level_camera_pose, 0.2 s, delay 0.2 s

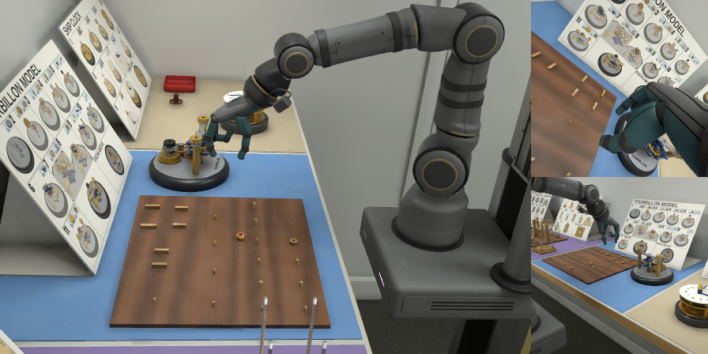R -40 495 1004, -1 100 -5, -100 0 9, 24, tips 12 13 104, 13 65 105, 5 36 62. Base. Camera 1477, 3 47 88, 100 -6 0
R490624501499600495400500509024t500500500i500500500m500500500 B500500500

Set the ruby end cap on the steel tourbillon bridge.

R497636477500600492400500498025t500499500
